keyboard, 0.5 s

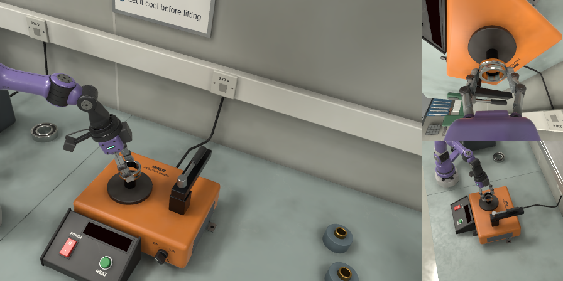R -122 606 631, 36 93 6, -18 0 98, 51. Camera 777, 8 62 78, 99 -12 0

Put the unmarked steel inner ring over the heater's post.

> a1 f36 x12
